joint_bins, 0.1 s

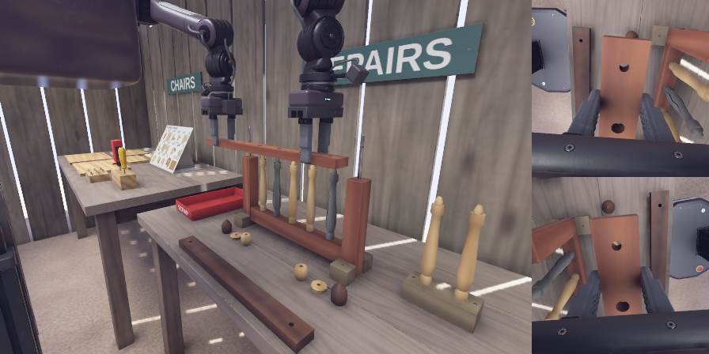R joints 118 54 -128 122 -69 6 68, 399 -238 320, 0 0 -100, -100 7 0, 41. L joints 111 28 -119 112 -66 10 77, 423 102 321, 0 1 -100, 100 -7 0, 41. Torso joints 828. Base. Camera -38 -539 406, 68 69 -25, 71 -71 0

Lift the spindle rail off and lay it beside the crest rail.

107 131 136 124 130 115 123 73 119 125 123 125 135 119 128 73 127 128 128 128
